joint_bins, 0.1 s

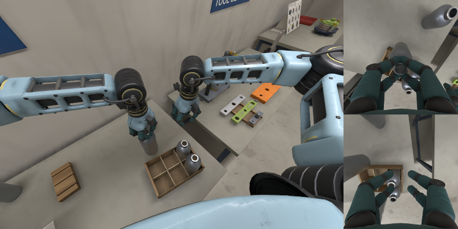R joints 103 51 -104 119 -85 82 -36, 410 -163 244, 1 0 -100, 22 -98 0, 28, tips 19 -22 131, 19 22 131, -19 23 131, -19 -22 131. L joints 102 20 -100 109 -82 81 39, 384 4 252, 1 -1 -100, 68 -73 1, 0, tips 19 4 131, 19 -7 131, -19 -6 131, -19 5 130. Torso joints 759. Base. Camera 126 -22 671, 59 -17 -79, -28 -96 0

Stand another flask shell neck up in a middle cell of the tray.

128 128 128 128 128 128 128 66 128 128 128 128 128 128 128 128 128 128 128 128 131 117 134 131 132 130 139 0 128 128 128 128 128 128 128 128 128 128 128 128 128 128 128 128
